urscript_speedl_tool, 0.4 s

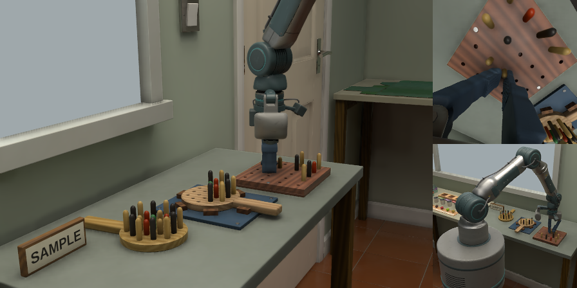R 115 350 1157, 0 100 -1, -7 -1 -100, 8. Base. Camera 1200, 0 25 97, 100 2 0

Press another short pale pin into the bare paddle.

speedl(in_tool([-0.008, 0.013, -0.129, 0.00, 0.00, -0.01]), a=5)
rq_move(255)
set_base([0.000, 0.000, 0.000])
